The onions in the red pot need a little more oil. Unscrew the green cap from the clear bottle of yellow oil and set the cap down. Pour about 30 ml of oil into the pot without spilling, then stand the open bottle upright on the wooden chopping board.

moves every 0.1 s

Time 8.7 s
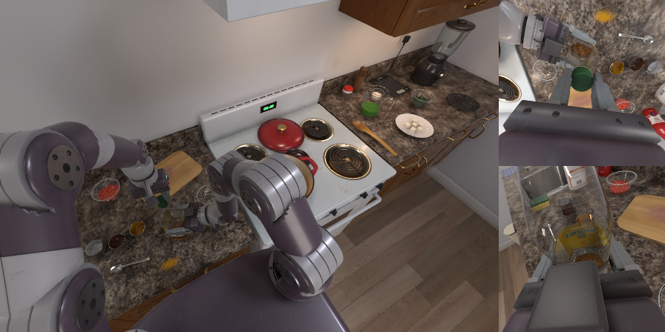C554 R427696333406535499500501600077e490608324 L431659332501600499407500462036e438551285

L499499500501447501500
L499499500501447501500
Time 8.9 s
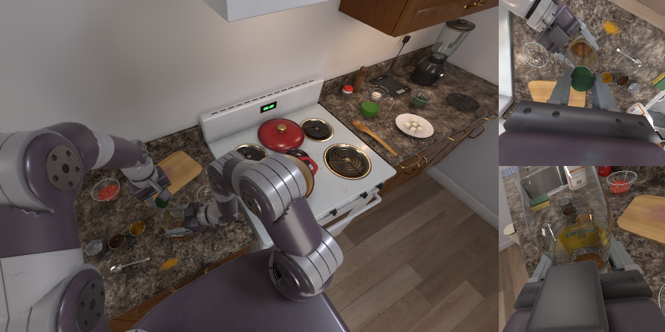C554 R427696333406535499500501600077e490608324 L431659332501600499428500431036e438551284

L499499500501446502500
L499499500501447502500
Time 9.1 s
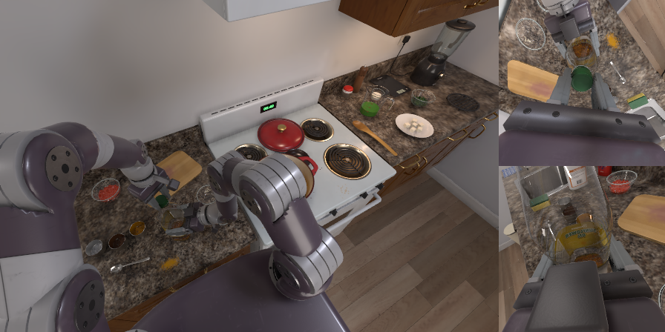C554 R427696333406535499500501600077e490608324 L431659333501600499459500409036e438551284

L500499500501447501500
L500499499500446501500
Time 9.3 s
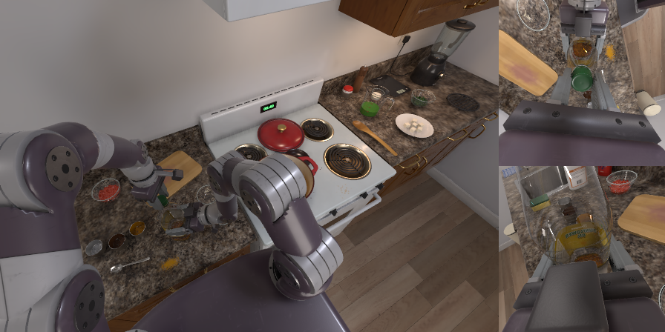C554 R427696333406535499500501600077e490608324 L431659333501600500495500400036e438551284

L500499499500446501500
L499499499500448501500
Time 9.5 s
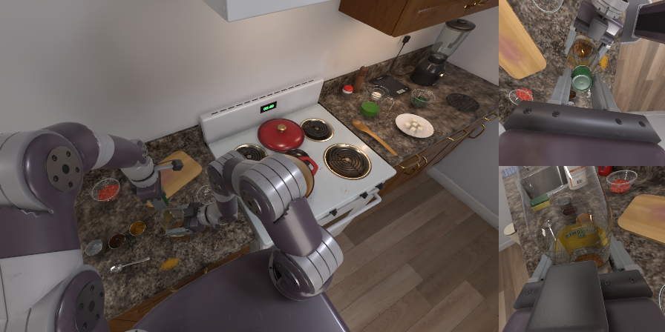C554 R427696333406535499500501600077e490608324 L431659333501600500534499406036e438551284

L499499499500447501500
L500499499500448501500
